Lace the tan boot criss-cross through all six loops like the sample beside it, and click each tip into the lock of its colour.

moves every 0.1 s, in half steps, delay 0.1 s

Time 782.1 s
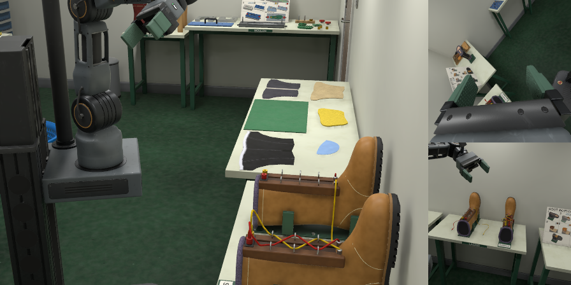C521 R462555568451550428435534568094e419546652

hold
B503500495
B510500484
B520499467
B529499451
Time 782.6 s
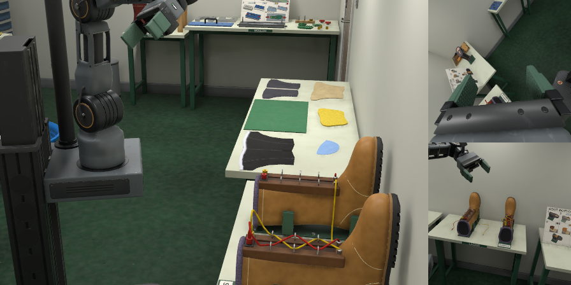C521 R462555566448550431438534571094e423546652

R502500498 B536498440
B541498434
B544497429
B543497431
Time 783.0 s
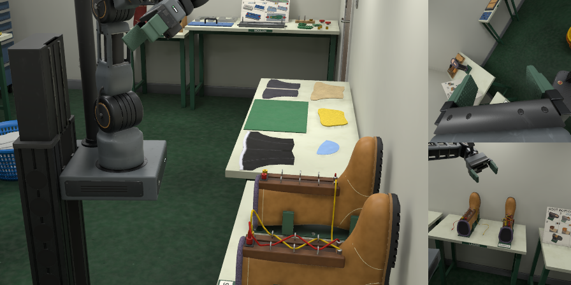C521 R462555557436550442453534581094e439546649

R498500500 B540497435
B534498447
R498500500 B527499459
R500500500 B518499473
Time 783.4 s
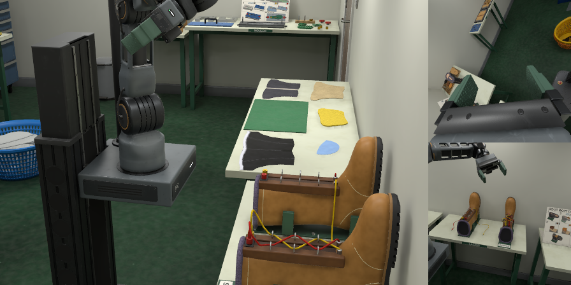C521 R460555550427550453466534588094e451546645

B508500487
R500500502
hold
hold
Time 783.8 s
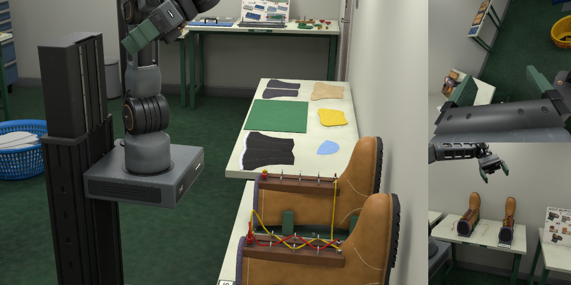C521 R460555548426550455470534589094e456546643

hold
hold
hold
R500508500e500508500
R500520500e500522500
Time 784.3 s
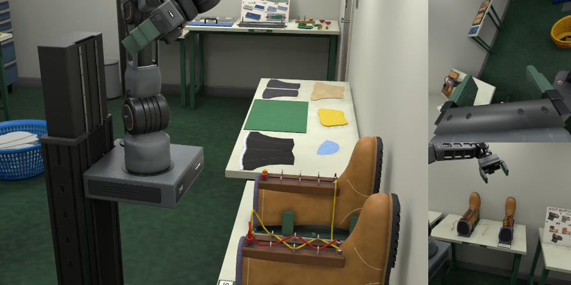C521 R460555548426550455469534589094e455546643

R500536500e500536500
R500548500e500542500
R500554500e500542502
R500548500e500542502
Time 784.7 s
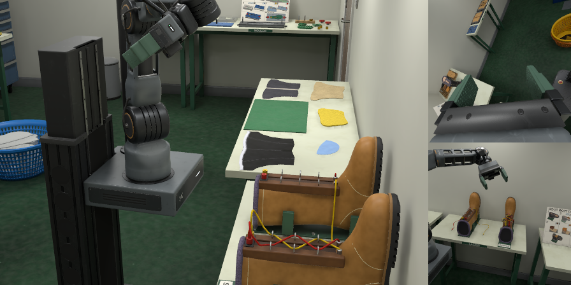C521 R460566548426550456469534589094e455555643

R500542500e500542500
R500542500e500542500
R500542500e500542500
R500540500e500542500
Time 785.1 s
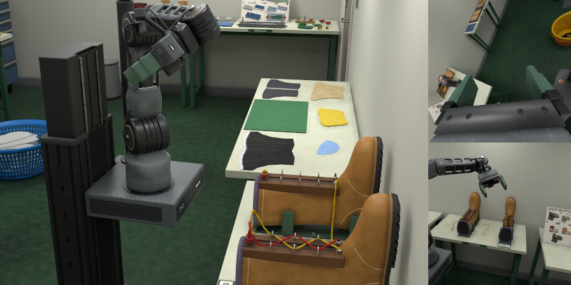C521 R460575548426550455469534589094e455564643

R502538500e500542500
R502530500e500542498
R500518500e502532498
hold
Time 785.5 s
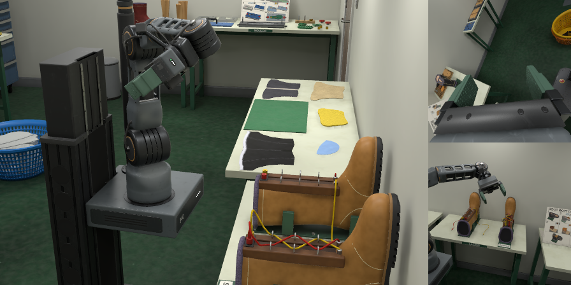C521 R460581548426550455469534589094e455572643

hold
hold
hold
R502502500500500500460
R508510499500498496460
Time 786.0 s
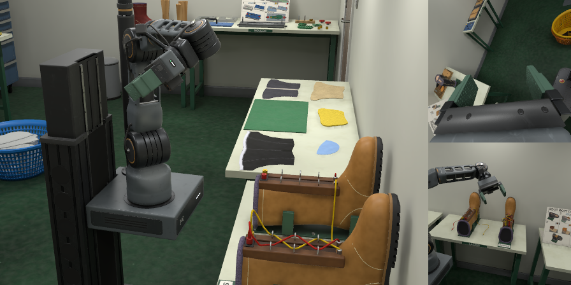C521 R460581548426550455469534589094e455572643

R518522498501496490460
R532538497502492482500
R548552499503488472460
R568568505504486462460
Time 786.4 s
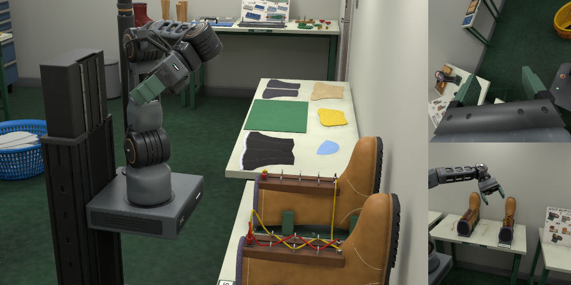C521 R465587548433557453469536588071e455572643

R581580511505486454460
R589582517507490450500
R592578526509492449500
R595576534511496449500
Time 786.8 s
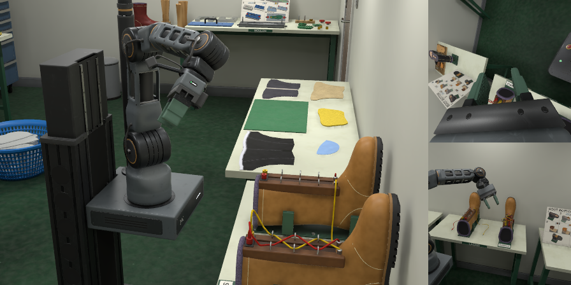C521 R480602550456575451474542587039e455572644

R594570540512498447500
R596566546514502445500
R593558552518506446500
R596554560522512444500
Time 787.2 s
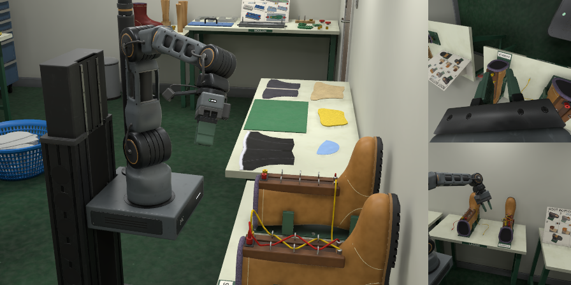C521 R501617558488589457490542590026e453572646

R596548564524516444500
R591542568528520445500
R587534568530522445500
R572524558527522453500
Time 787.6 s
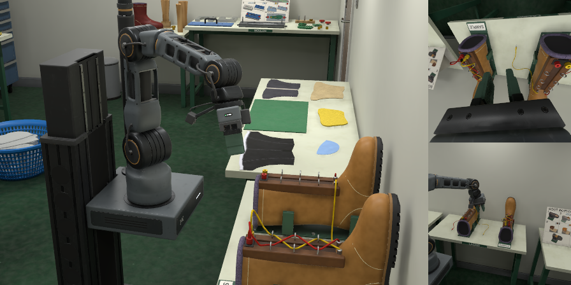C521 R521627571521594472515526595026e452572647

R555516548522520464500
R535508532517514476500
R520504518512508485500
R509502509507504493500
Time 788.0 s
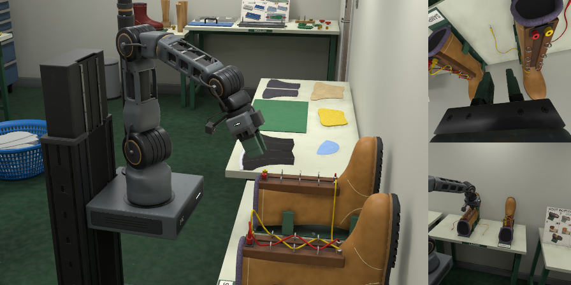C521 R533631581542589481533504594026e451572648

hold
hold
hold
hold
R511512489500496500497
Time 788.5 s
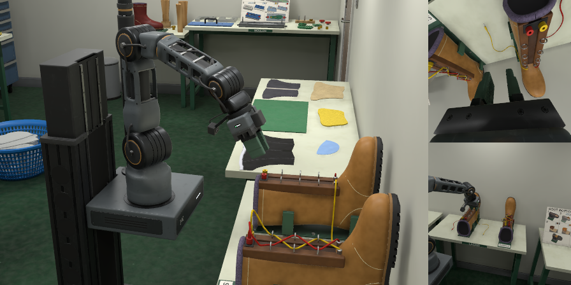C521 R534632583545588483535500594026e451572648

R520524478500494500500
R532540465500492502500
R537554458500488502500
R541566456500486502500
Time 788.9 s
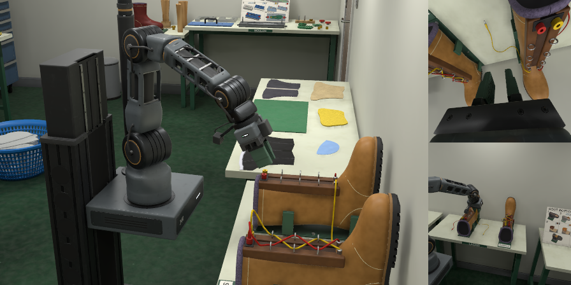C521 R539638577545588485530500595023e456572643

R539576458500486502500
R532584465500488502500
R525590472500490502500
R518594482500490502500
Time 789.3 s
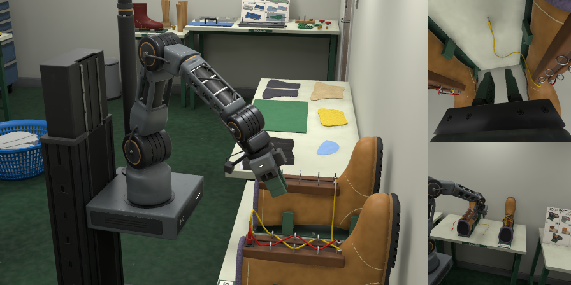C521 R547655569545589490521500598023e468575630

R513594487500492502500
R509590489500494500500
R507582493500494500500
R505564494
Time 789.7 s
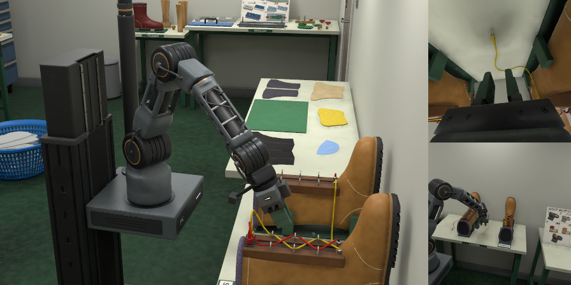C521 R549674566544589493515500599023e478580621

R502542496500496500500
R500520498500498500500
hold
hold
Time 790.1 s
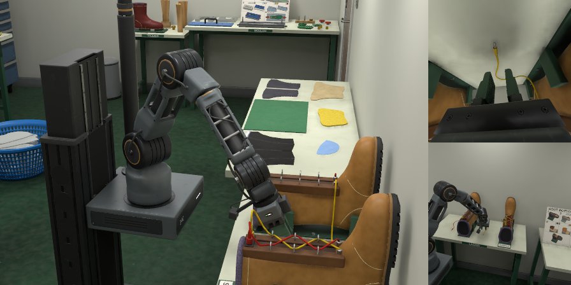C521 R550682565544590494513500599023e482583616

hold
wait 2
R500514500500504498497
R500528498499508494500
R502536498499508492500
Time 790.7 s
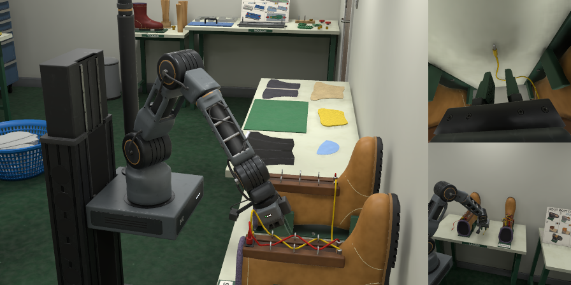C521 R550684565545589493515500599023e483584616

R500536498499508492500
R500530500498508496500
R498522500500504498500
R500512500
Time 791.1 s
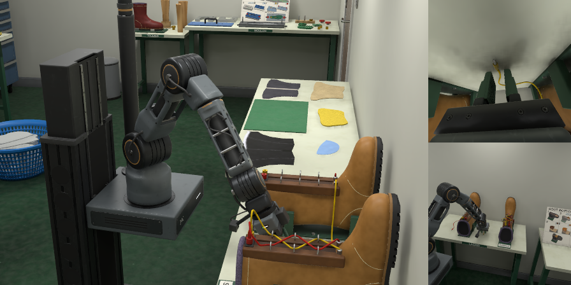C521 R550691565548587489521500598020e485586613

R500508498
hold
hold
R500498500500500500480
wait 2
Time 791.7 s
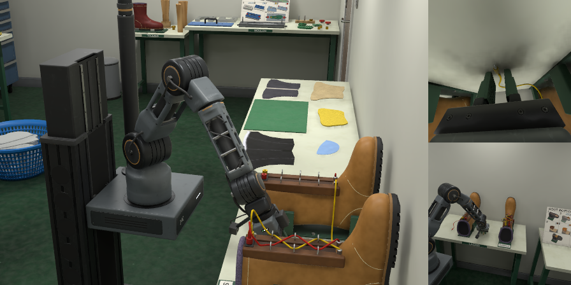C521 R550692565549587490521500598020e486587612

hold
hold
hold
hold
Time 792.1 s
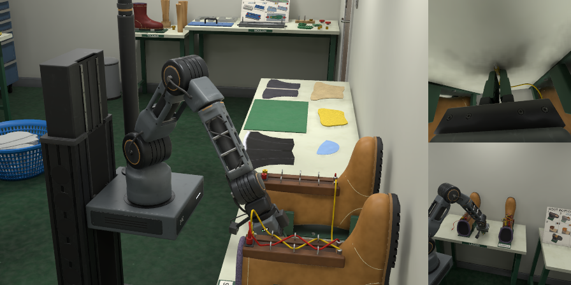C521 R550692565549587490521500598006e486587612

hold
R500480500
R500456500498502498500
R504434500
R510422499500502498500
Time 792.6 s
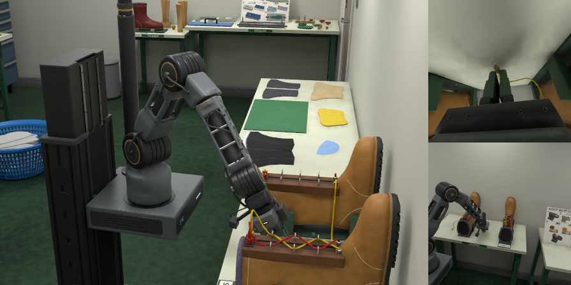C521 R550686565549586489522500598006e484585614

R521410494500504498500
R531406493498506496500
R543402494499506494500
R551404497499506494500
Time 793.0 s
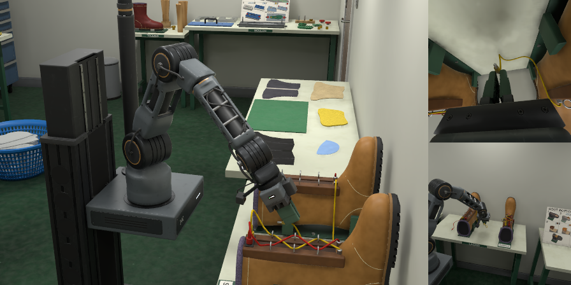C521 R555667564551585487525501597006e479580621

R555416510499506494500
R560430524499506494500
R562446541499506494500
R563462553498506496500
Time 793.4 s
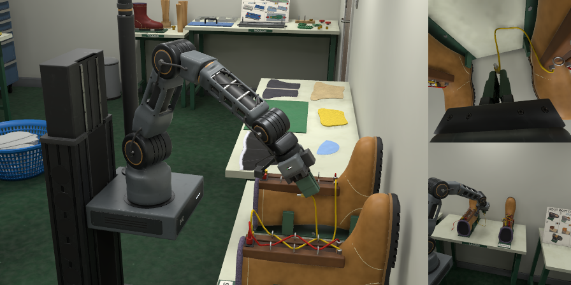C521 R569649568554582483529500596006e479579626

R560474563498504496500
R555482568500504496500
R544488575500504496500
R536496580500502496500
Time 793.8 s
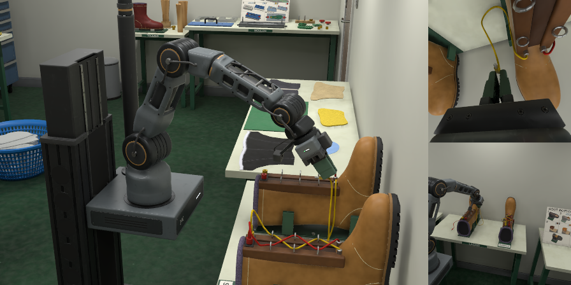C521 R580645580555581481532500595006e481579629

R528500581
R524504579500502498500
R520506575
R519510566
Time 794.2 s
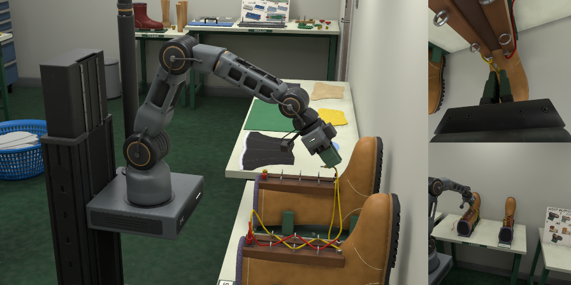C521 R586645598556580480534500594006e482578634

R511518527
R503524488
R497526474
R496524479
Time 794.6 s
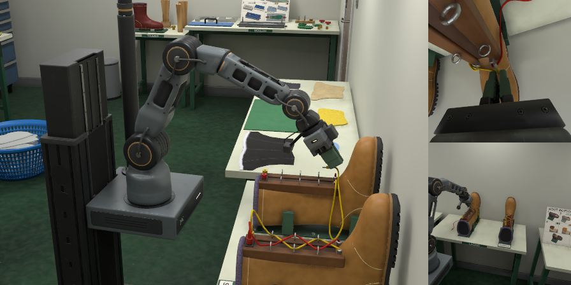C521 R588649601556580480534500594006e484579635

hold
R500504496
hold
hold
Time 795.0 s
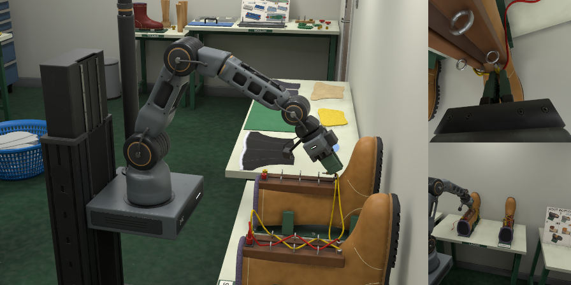C521 R588651600556580480534500594006e485579635

R500500500
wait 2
R498502500
R496506500
R496508500500500498500
R496506500
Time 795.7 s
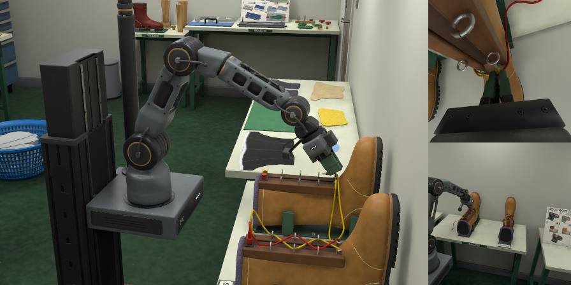C521 R587652600556580480534500594006e485579635

R494504501500500500500
R490504503500500502500
R487504505501498506500
R487504507503498508500
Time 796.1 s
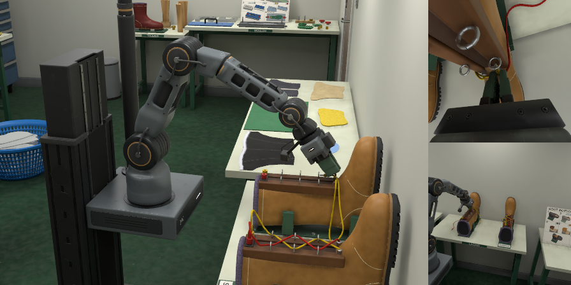C521 R586653600557580480534500594006e484579635

R487506505505498513500
R489508505506496519500
R494508503507496527500
R498508502509496531500
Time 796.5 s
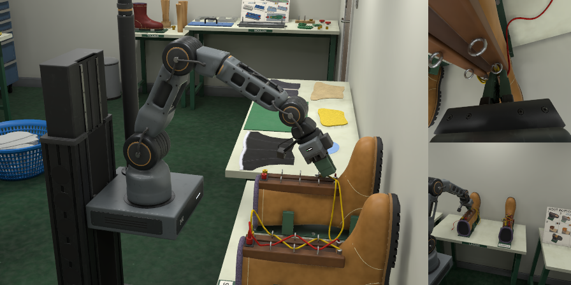C521 R583654601549586484532500595006e484579635

R498506502507496525500
R498504500506496517510
R498502500503498510507
hold
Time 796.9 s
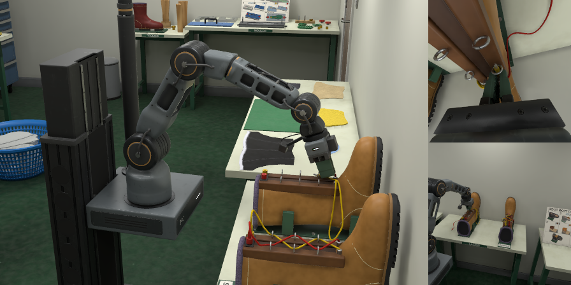C521 R583656602533594490529500596006e490582633

hold
hold
hold
hold
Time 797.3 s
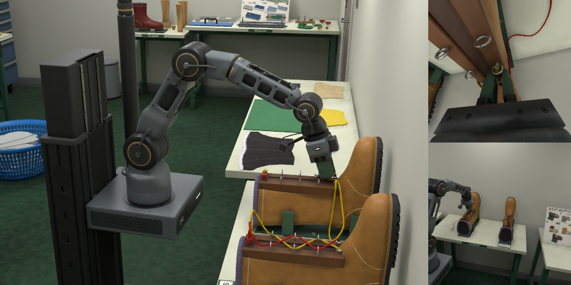C521 R583656601531594490528500596013e490582633

hold
hold
hold
hold
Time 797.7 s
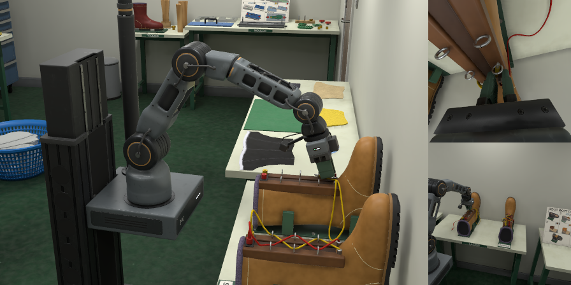C521 R583656601531594490528500596013e490582633

hold
R502490500
R502480500502500504504
R498478500503500510500
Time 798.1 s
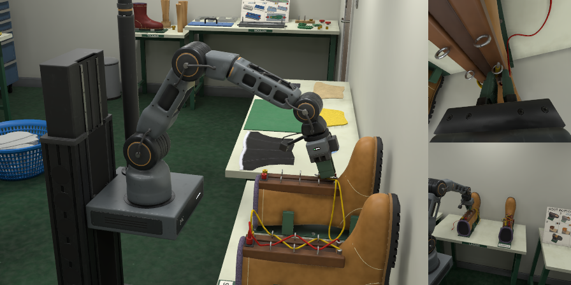C521 R583655601531594490528500596013e490582633

R492484503504500517500
R477492508507500525500
R462500514511500533500
R452504517510500537500
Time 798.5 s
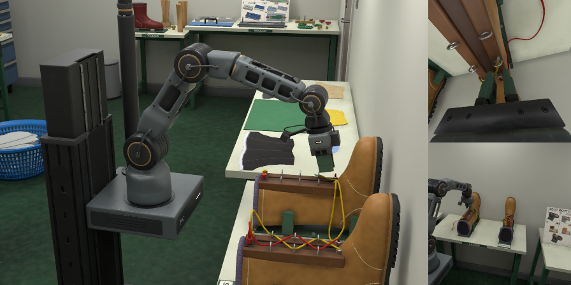C521 R580651602520598494528500596017e492583632

R450506517510500537500
R463510512507500527500
R481516506504500517500
R496522502
